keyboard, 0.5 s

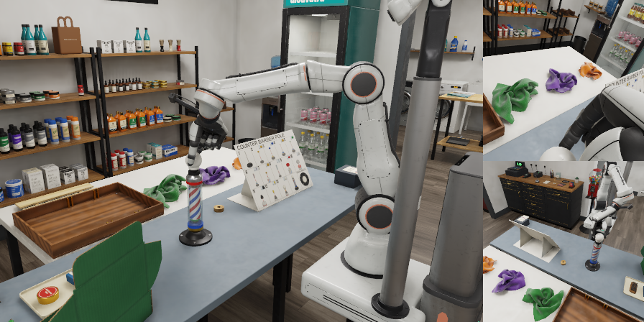R -157 399 1242, -31 95 7, 19 -1 98, 30, tips 21 31 176, 21 101 177, 9 64 89, -14 61 79, -31 59 72. Base. Camera 714, 0 32 95, 100 -1 0

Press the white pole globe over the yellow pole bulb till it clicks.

> d2 f20 x15
